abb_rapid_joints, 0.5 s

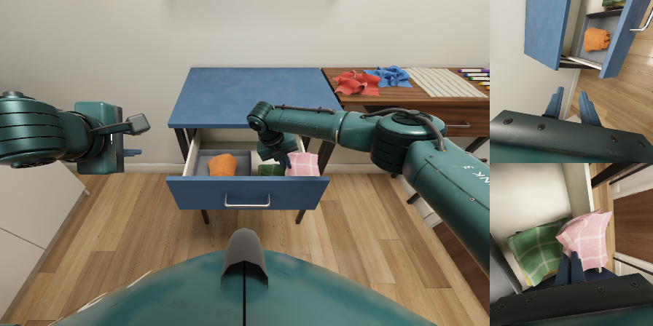R joints 77 9 -100 59 69 -95 -126, 543 -138 99, 0 -45 -89, 0 -89 45, 3. L joints 86 71 -82 144 49 -79 -15, 425 232 307, 71 -2 -70, -70 0 -71, 30. Torso joints 293. Base. Head 0 48. Camera 108 0 594, 67 0 -74, 0 -100 0
T_ROB_R: MoveAbsJ [77.5,8.9,-100.0,58.9,69.3,-95.0,-126.2], vmax, fine, tool0;
T_ROB_R: g_MoveTo 2.6;
T_ROB_L: MoveAbsJ [85.6,70.8,-82.4,143.8,48.6,-79.5,-14.6], vmax, fine, tool0;
T_ROB_L: g_MoveTo 29.7;
Set_torso [292.6];
Set_base [0.0,0.0,0.0];
Set_head [-0.1,48.0];

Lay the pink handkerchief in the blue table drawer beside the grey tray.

T_ROB_R: MoveAbsJ [73.3,8.6,-95.0,57.3,70.9,-86.0,-127.4], vmax, fine, tool0;
T_ROB_R: g_MoveTo 4.5;
